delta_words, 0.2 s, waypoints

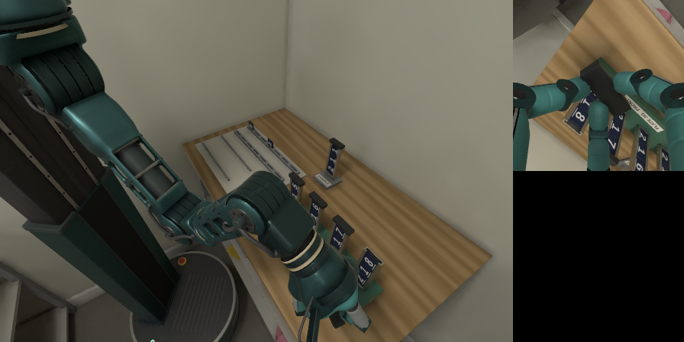R 109 447 136, 32 95 -4, -62 24 74, 19, tips 0 -17 150, 20 11 153, -12 7 149. Base. Camera 1551, -3 69 72, 100 5 0

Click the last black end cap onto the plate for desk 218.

R right 30 down 10 away 40 tipaway 1 ccw 3 tipleft 1 close 14t500507497i482489490m508496495 B500500500
